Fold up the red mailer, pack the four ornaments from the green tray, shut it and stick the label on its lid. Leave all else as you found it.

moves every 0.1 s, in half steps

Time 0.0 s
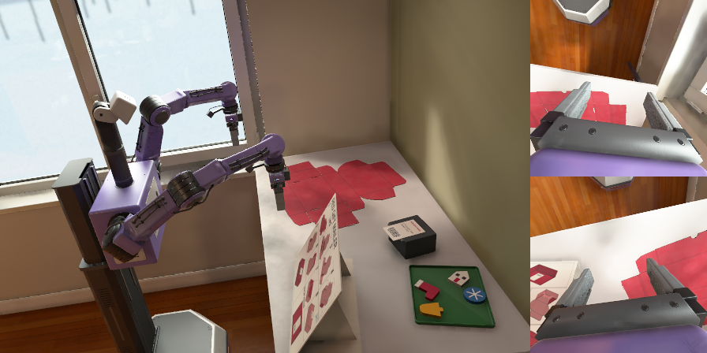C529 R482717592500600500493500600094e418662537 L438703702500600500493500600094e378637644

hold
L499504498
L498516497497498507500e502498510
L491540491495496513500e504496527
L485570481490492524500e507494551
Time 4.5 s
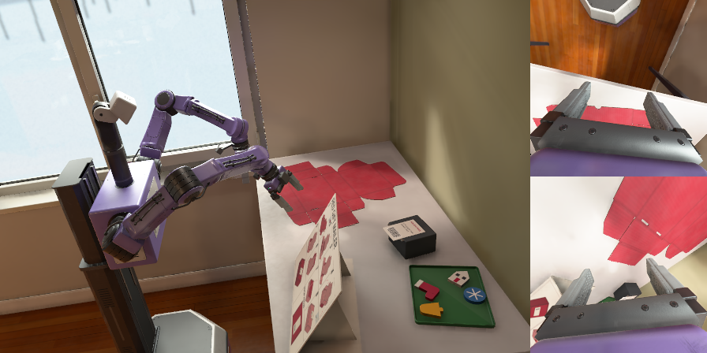C529 R496725605556583502545468583094e416659539 L447728662501600492490508599094e375652705

R493508581560520470500e491488501
R486504585565512474500e490488500
R482496589568504479500e488484496
R478484587569492483500e485482493
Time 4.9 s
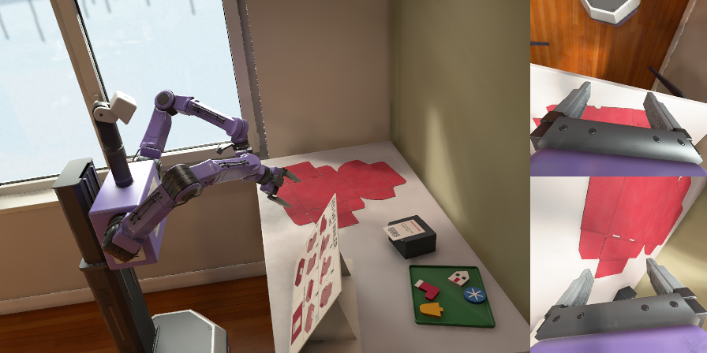C529 R494725618567570523543437565094e415658539 L447728662501600492490508599094e374652705

R473468580566476486500e480474485
R469454563557458487500e473468475
R462448539542444487500e467464467
R454450511524432488500e462462460
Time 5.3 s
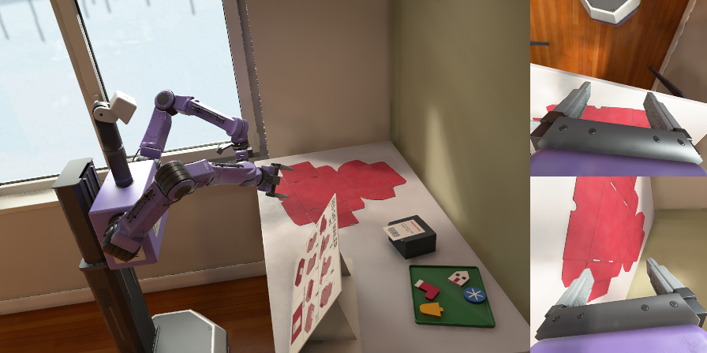C529 R490719628564554555526418551094e412653537 L447728662501600492490508599094e375652705

R443462479504428492500e457462457
R434482448485426496500e455462453
R430504417470430502500e453464454
R428524390457436508500e455466456
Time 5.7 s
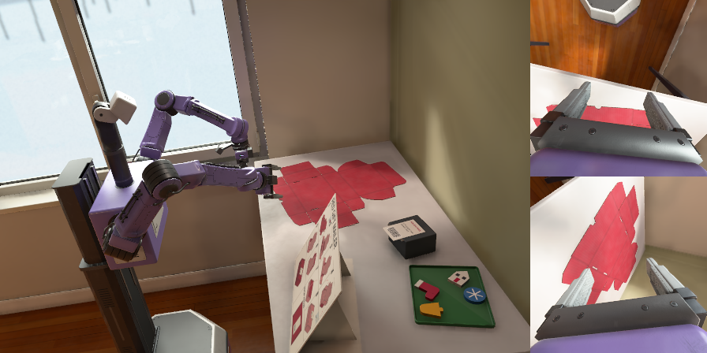C529 R481716621542556572503421561094e405648530 L447728662501600492490508599094e374652705

R427538365449444514500e454470459
R431546346441454520500e455474461
R437548329437464522500e455478463
R441546322434472522500e459480465
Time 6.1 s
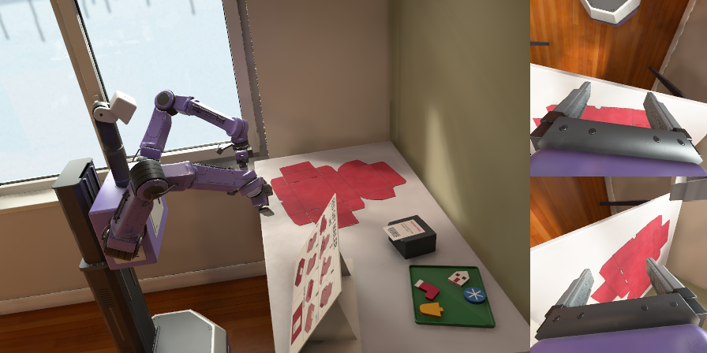C529 R470722599519578560492441580094e398644523 L447728662501600492490508599094e375652705

R447540317434478522500e461484469
R453532321436484520500e464486474
R459524331441490520500e470488477
R465514346445494516500e472490481
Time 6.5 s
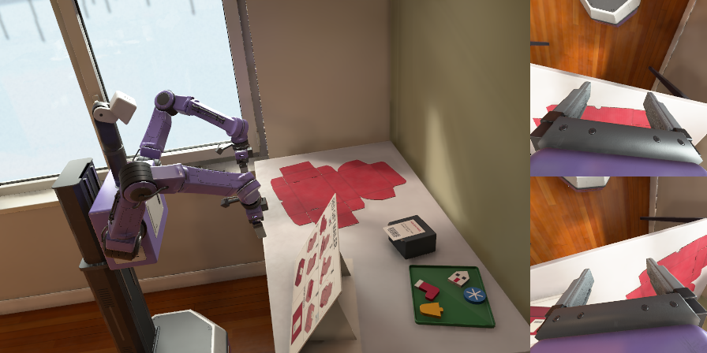C529 R462728573506594533489468594094e393641518 L447728662501600492490508599094e374652705

R471508364453498513500e476492483
R477504387461498510500e481494487
R481500411469500507500e486496490
R488498435477500506500e491498494
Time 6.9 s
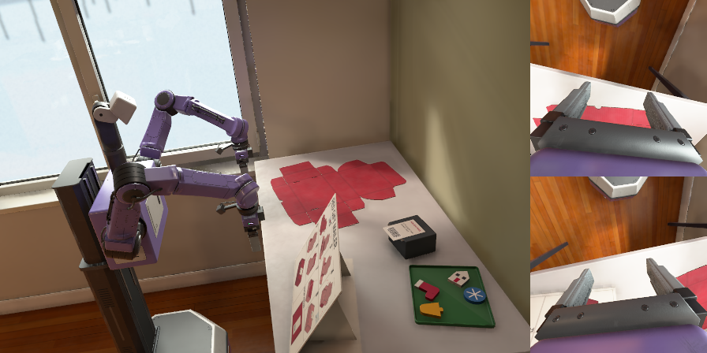C529 R459728556500599513490487599094e389640516 L447728662501600492490508599094e374652705

R494498460485500503500
hold
hold
hold
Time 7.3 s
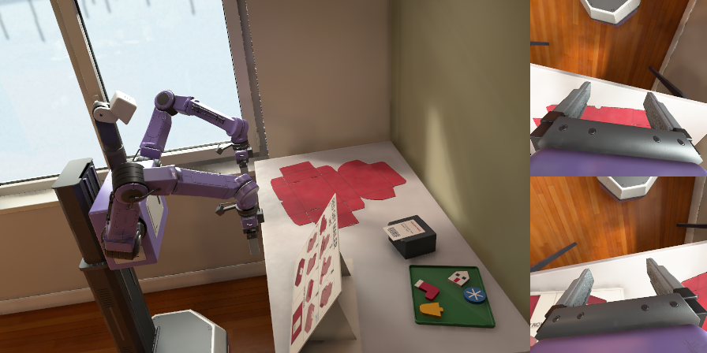C529 R458728552499600509490491599094e388640515 L447728662501600492490508599094e374652705

hold
hold
B500500505
B500500516
L500500500 B500500530
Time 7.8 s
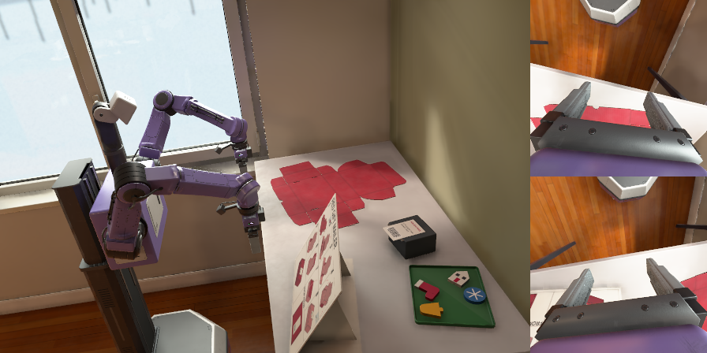C529 R459728555499600509487491599094e389640516 L445728664501600492488508599094e373652705

L500500503 B500500544
R499498506 B500500555
L498500504 B500500565
B500500572
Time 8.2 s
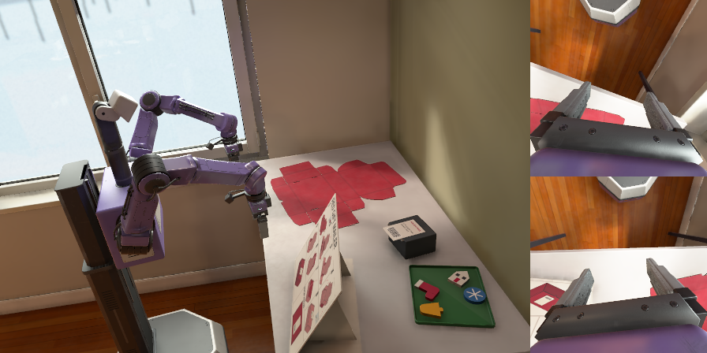C529 R464728575498600508472491596094e400640525 L433728681502600492472508596094e357652709

R500500503 B500500578
L498500501500498500500 B500500582
B500500585
B500500585
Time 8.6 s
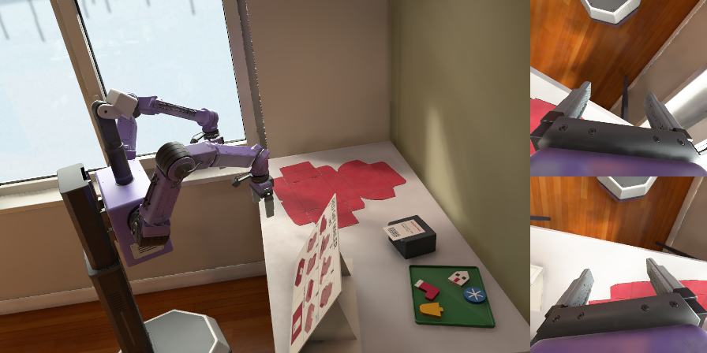C529 R465728605496600508451491587094e414640541 L411728701504600493451508587094e331652711

B500500582
B500500577
B500500570
B500500561
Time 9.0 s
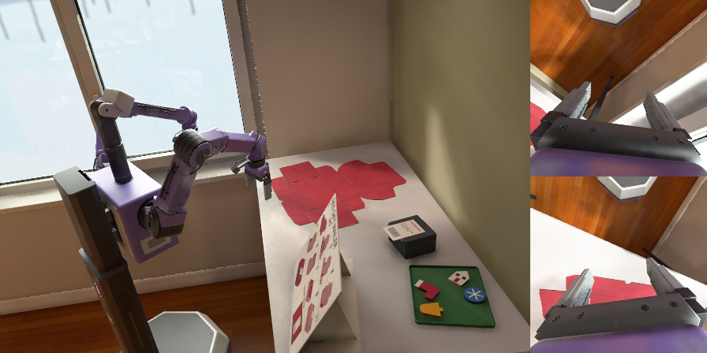C529 R461728631495600506434491575094e425640559 L388728714506600494434508574094e307652707

R500500497 B500500550
B500500539
L503500498 B500500526
L503500498500502500500 B500500513
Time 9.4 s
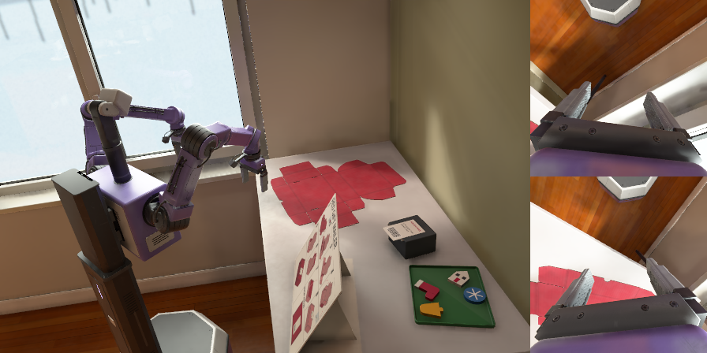C529 R457728643494600506427492568094e428640570 L376728718506600494427509567094e294652703

R502500496 B504500498
B514500482
B526499466
L508502501 B538498451
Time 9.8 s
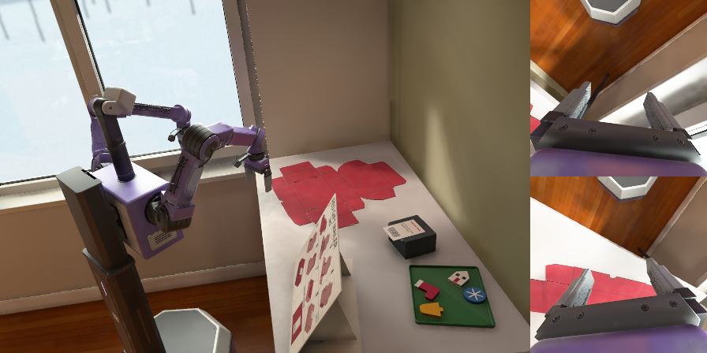C529 R463728640495600507431492572094e431640569 L387728720506600494431509572094e301652708

R508504501 B548497439
B556497431
B561496425
L503500498 B564495420
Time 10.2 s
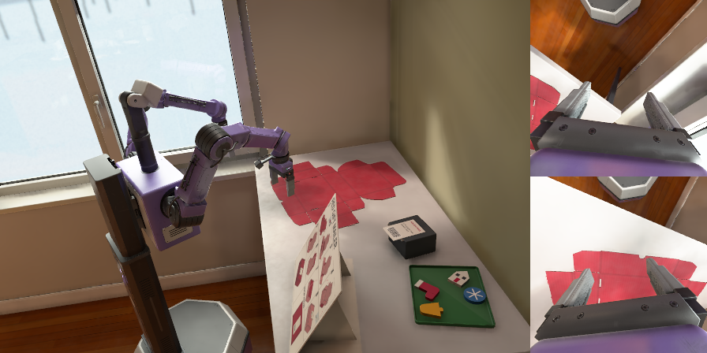C529 R487728629496600507446492584094e440640566 L428728722505600493447509584094e339652726

R500500497 B564495418
R502502496 B562496424
B556496431
B549497438
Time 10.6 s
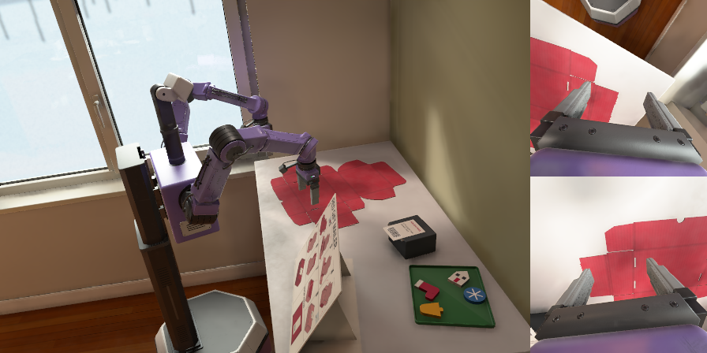C529 R510728612497600508465491593094e450640560 L472728715503600492465509593094e386652738

B540498449
R496498501 B530499465
L494498502 B517499479
hold
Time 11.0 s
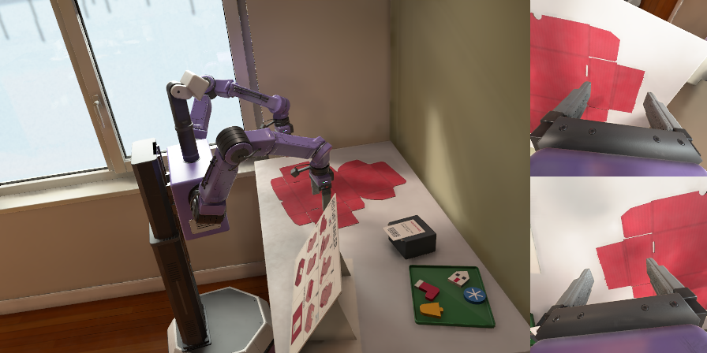C529 R519729603497600508474491596094e455640556 L490729710501600492474508596094e411652740

R495496503
hold
L498500501
hold
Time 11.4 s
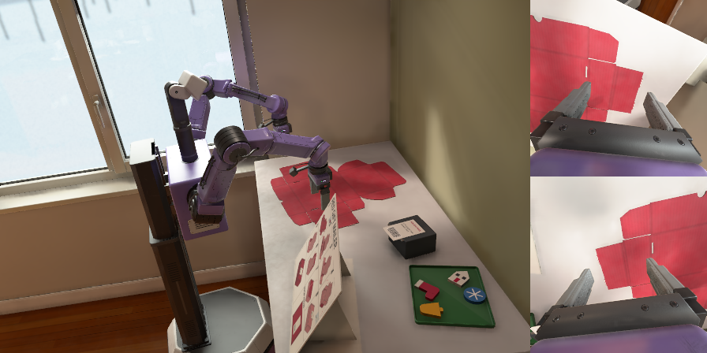C529 R518728604498600508474491596094e455640556 L489728710502600492474509596094e410652740

hold
hold
hold
hold
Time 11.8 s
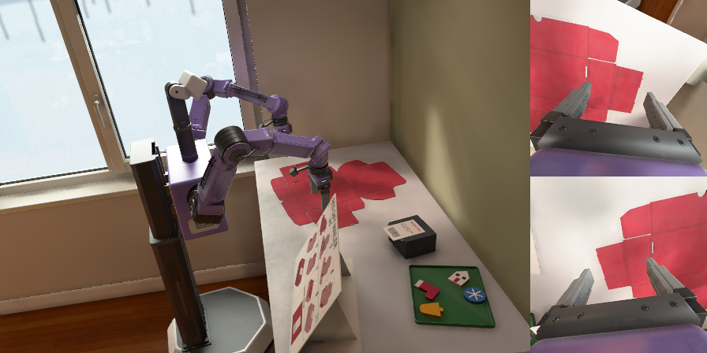C529 R518728604498600508474491596094e455640556 L489728710502600492474509596094e410652740

hold
R479528508500500500484 L486528483500500500484
R455556517500500500467 L469558466500500500467
R436584523 L456584451
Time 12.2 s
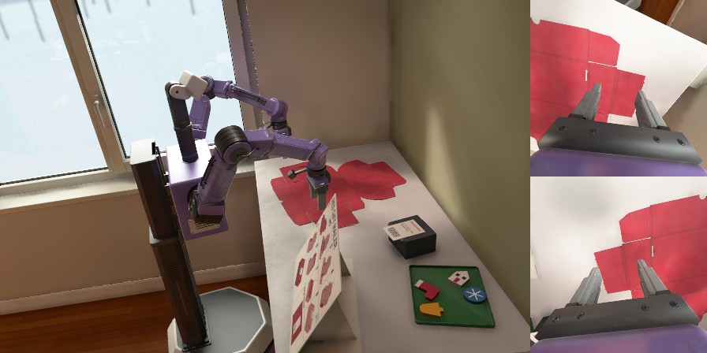C529 R515733605498600508474491596061e455640557 L486733707502600492474508596061e411652740

R429594528500500500481 L449594445500500500484e511506502
R425598528 L448596444e519506499
R428594526 L451592444e524506496
R445570519 L463568458
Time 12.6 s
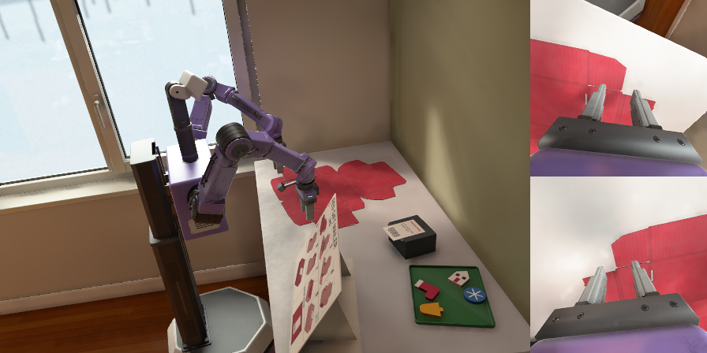C529 R504747609498600508474492596045e456639561 L479747699502600492474508596045e413653740

L476540473
L489516488
hold
R498500501
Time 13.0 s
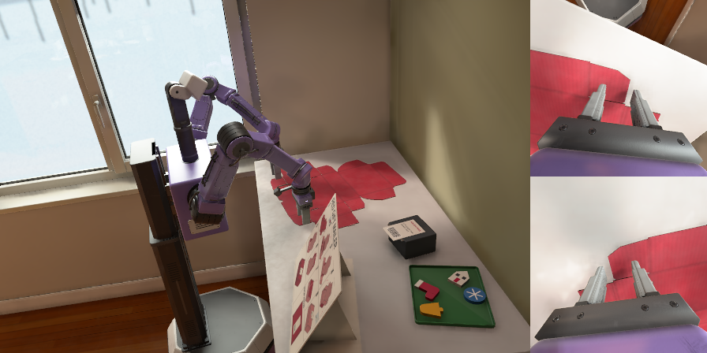C529 R501751610498600508474491596045e457640563 L477750697502600492474508596045e414653739

hold
R498502501 L500502500
R498514501 L500516500
R498528504501498502500 L502528499500498500500
R499530506 L500532497
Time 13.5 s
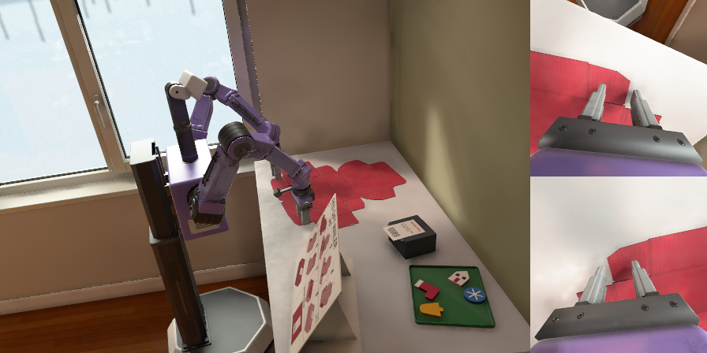C529 R501753610498600509473491596045e457640563 L477753696502600492474508596045e415653739

R499524508 L504524495
R498512511500500500500 L505512489
R493506515 L504506485
R494506516 L503506483
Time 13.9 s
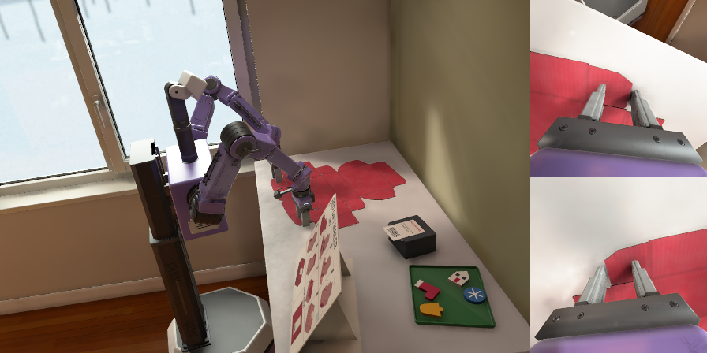C529 R501754611498600508473492596046e459641565 L477754696502600493473507596046e418653738

R496504515 L504504485497500500500
R498498511 L504498488
R499492508 L503492490
R499482508498500501500 L504482492500500500500
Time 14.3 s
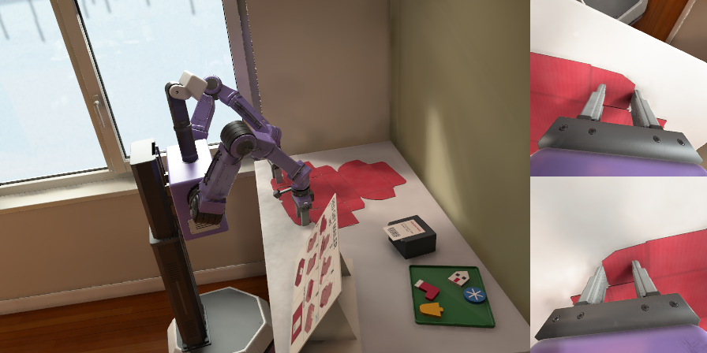C529 R500754612498600507473492596047e459641567 L478754695502600493473507596046e419652737

R497472510494500499500 L503472490506500501500
R495464511481500494500 L504464488518500505500e511470460
R493462515469500490500 L503462483530500508500e527458430
R494464519458500488500 L506464481540500511500e540454404
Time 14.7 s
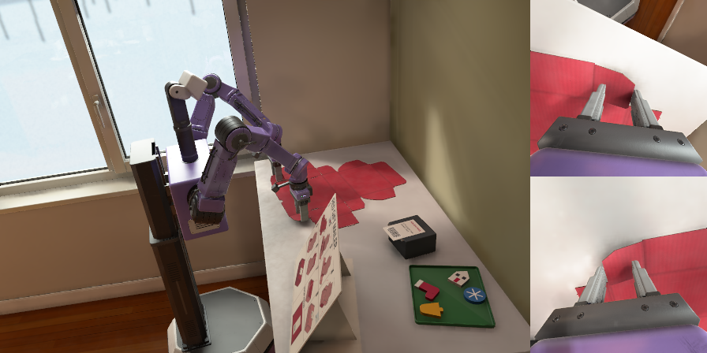C529 R500749613501600496473504596046e455638572 L478749694499600504473496596046e419649732

R494468523455500488500 L507466478545500512500e544456389
R494474523459500490500 L506472477542500512500
R495478521467500491500 L507476478533500509500
R498480511485500496500 L504480488515500504500
